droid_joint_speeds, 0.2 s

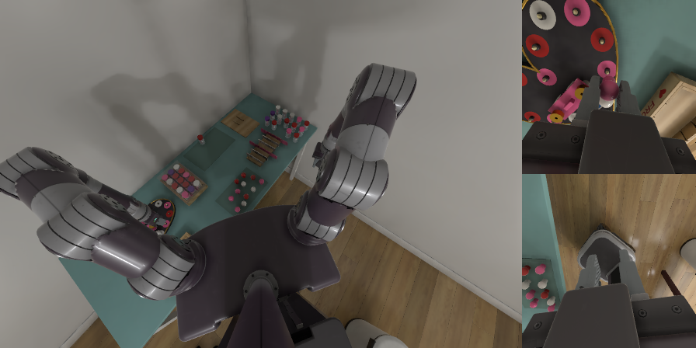R joints 40 10 47 102 0 21 0, 297 -385 204, 0 0 -100, -65 -76 0, 28. L joints 38 45 28 109 -5 -2 -75, 300 373 86, 0 0 -100, -68 -73 0, 25. Torso joints 813. Base. Head -17 63. Camera 2 -17 888, 43 -14 -89, -30 -95 0

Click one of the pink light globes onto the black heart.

[0.00, 0.02, -0.11, 0.08, 0.00, 0.00, 0.00, 0.70, 0.02, 0.10, -0.06, -0.02, 0.27, -0.01, -0.31, 1.00, -0.013, 0.000, 0.000, 0.00, 0.00, 0.00]
